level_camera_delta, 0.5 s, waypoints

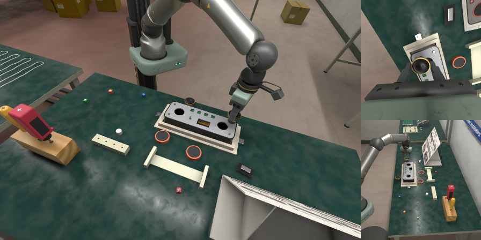R 231 432 416, 1 100 0, -60 0 -80, 49. Base. Camera 550, 5 76 65, 100 -6 0

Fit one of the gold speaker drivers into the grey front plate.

R470537494500500500490 B500500500
